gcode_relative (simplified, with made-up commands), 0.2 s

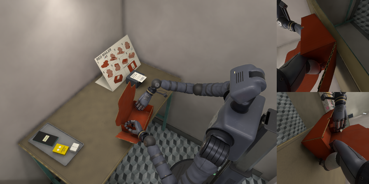R 612 -63 841, 43 7 -90, -17 99 0, 13, tips 16 37 122, 21 63 124, 4 66 124, -12 64 122, -28 66 109. L 583 157 869, 89 27 -37, -30 96 -2, 0, tips 14 -50 121, 20 -61 127, 3 -60 127, -12 -44 119, -28 -52 109. Base. Camera 135 765 2019, 36 -59 -73, -84 -54 2

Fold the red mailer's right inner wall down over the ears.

T1 G91 G1 X1.0 Y-1.2 Z-1.0 A0.2 B-2.4 C0.0 S0.0
T1 M100 (thumb) 0.2 3.9 -1.1
T1 M100 (index) -1.0 -2.7 -0.9
T1 M100 (middle) 0.0 -2.9 -1.0
T1 M100 (ring) 0.0 -1.0 0.0
T1 M100 (little) 0.0 -1.0 0.0
